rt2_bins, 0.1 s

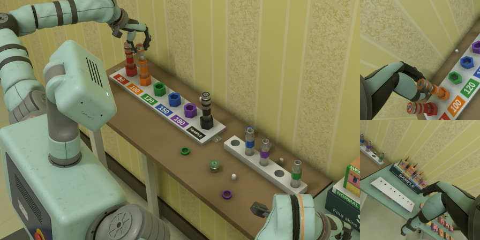R 317 -470 329, 0 0 -100, 100 0 0, 81, tips 13 -10 103, 18 89 104, 3 90 105. L 503 478 156, 0 -1 -100, -100 3 0, 20, tips 13 -21 104, 20 -55 105, 6 -54 105. Base. Camera -212 -875 1237, 39 63 -67, 82 -57 -5

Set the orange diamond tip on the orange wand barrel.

0 128 128 128 128 128 128 0 128 128 128 128 128 128 128 128 128 130 129 127 128 128 128 238 128 128 128 128 128 128 128 128 128 128 128 128
